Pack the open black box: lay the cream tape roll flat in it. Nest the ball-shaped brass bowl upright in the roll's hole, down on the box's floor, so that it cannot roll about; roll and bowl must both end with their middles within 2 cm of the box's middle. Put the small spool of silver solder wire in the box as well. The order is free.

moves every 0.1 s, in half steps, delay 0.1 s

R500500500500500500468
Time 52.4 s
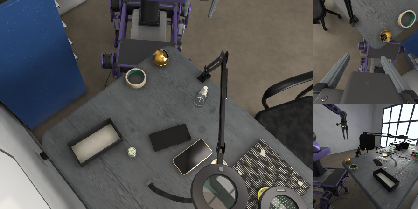C564 R549696440500600500400500504080e511594509

R493506489498500500500
R486514472496502499500
R474524450494504501500
R465532431492506501500
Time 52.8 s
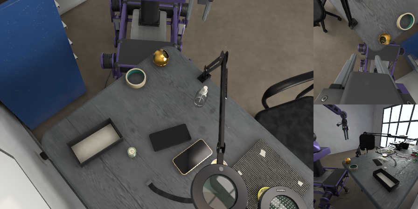C564 R547698436500600498400501505048e511594507

R458538420490506501500
R455540415488506502500
R455540411488506502500
R455540411488506500500
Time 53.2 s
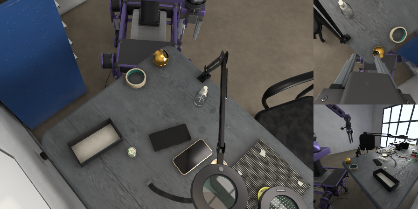C564 R538706418499600491400500510048e513596496

R455542411488506500500
R454542411486506502500
R454542409486508502500
R455540411488508502500
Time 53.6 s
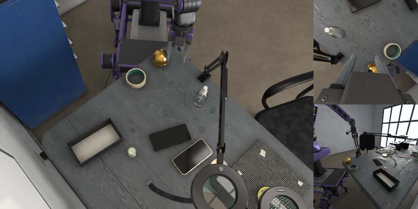C564 R527717396497598481401500515048e513603478

R455540411488506502500
R455542411488506502500
R454542411488506502500
R455540411486506502500
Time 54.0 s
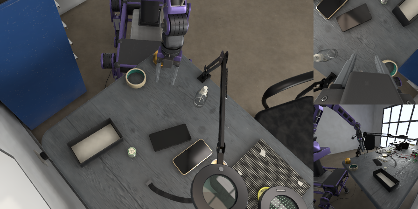C564 R518726377495596474402500520048e512613464

R455540411485506504500
R457540412487506504500
R455542411488506502500
R454540411488508502500
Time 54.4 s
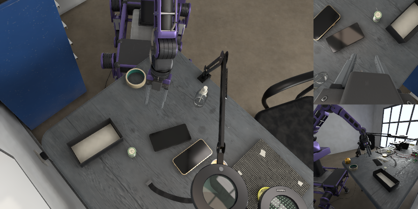C564 R508735357491593465403500525048e511625451

R457540412487508504500
R459540412487506504500
R457538415488506502500
R460534422488506502500
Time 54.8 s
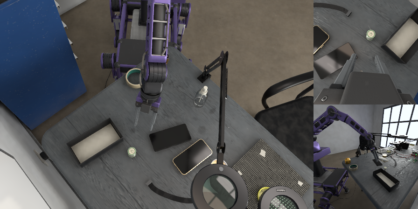C564 R498744338487590459405500530048e509641440

R468530435490504503500
R478522451492502503500
R486510470496502501500
hold
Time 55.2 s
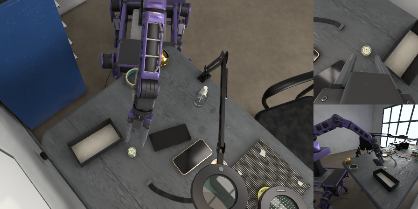C564 R493749327484588455405500532048e507653435

hold
R502500500
hold
hold
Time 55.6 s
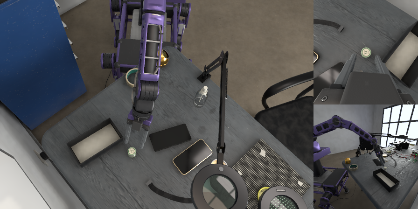C564 R493749327484588454405500532048e507653434

R495512489
R491528479
R491542479
R496544483
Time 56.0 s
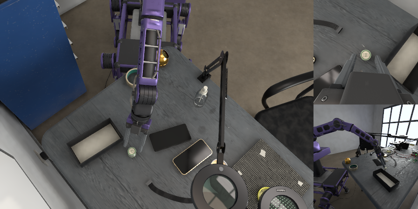C564 R491754324484588455405500532048e505661432

R497542490
R497534494
R499518496
hold
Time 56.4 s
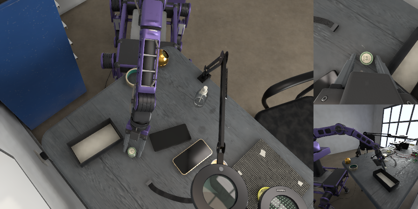C564 R491761322484588455405500533048e505668431

hold
hold
R500500500500500500460
R500500500500500500460
R500500500500500500460
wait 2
R500500500500500500460
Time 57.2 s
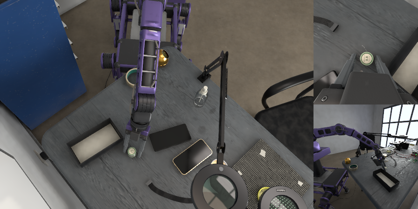C564 R491761322484588454405500533037e505668431

R500500500500500500469
hold
R500496500
R500480500
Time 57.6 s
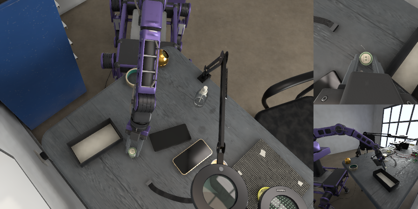C564 R491761322484588454405500533030e505668431

R498460500
R490446501
R478444501
R453448502
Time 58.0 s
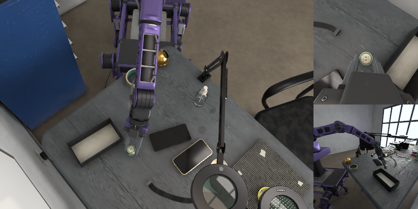C564 R489752322484588454405500532030e504663432

R431462505
R411480504500502500500
R402490505
R397498504
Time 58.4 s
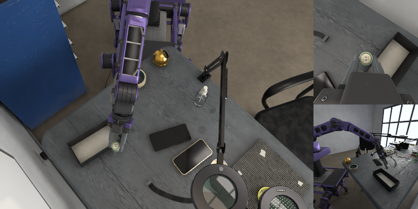C564 R473745323484588454406500533030e496659433

R398500504
R406502506
R419500505
R435502503500502500500
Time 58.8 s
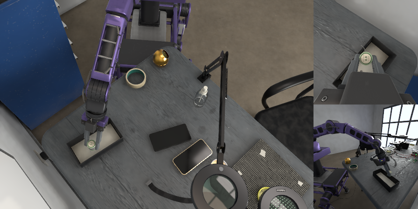C564 R450745324484588454406500533030e482665435

R455502502
R478500501
hold
hold
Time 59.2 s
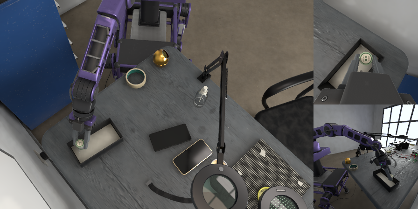C564 R444745324484588455406500534030e478668435

hold
R501510492
R500520488
R499534492
R501538496
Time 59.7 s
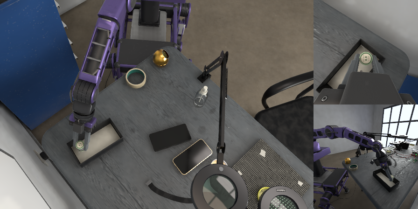C564 R444748323484588455406500534030e479673434

R500542498
R500540500
R500534500
R500526500
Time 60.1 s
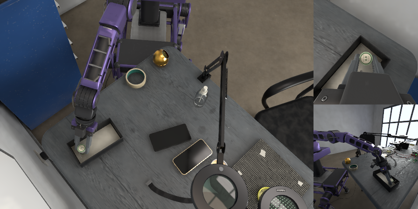C564 R444757322484588455406500534030e479682433

R500514500
hold
hold
R500500500500500500510
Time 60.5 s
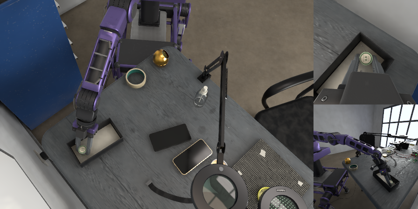C564 R444760322483588455406500534030e479684433

R500500500500500500507
hold
hold
R500490500
